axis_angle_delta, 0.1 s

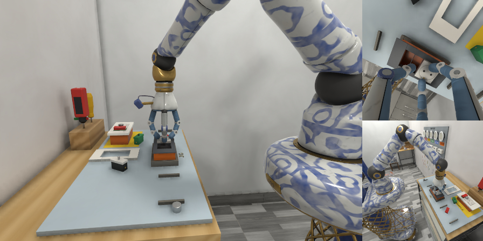R 476 -198 79, 1 7 -100, -3 -100 -7, 33, tips 0 -25 146, 21 10 145, -22 11 145. Base. Camera 495 409 302, -12 -96 -27, -99 12 1

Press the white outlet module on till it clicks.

position: 0.0 0.2 -0.2; rotation: 0.93 0.31 0.19 0.9; gripper: 3.7; thumb: 0.0 0.0 0.0; index: 0.1 0.6 0.4; middle: -0.1 0.6 0.4
base: 0.0 0.0 0.0
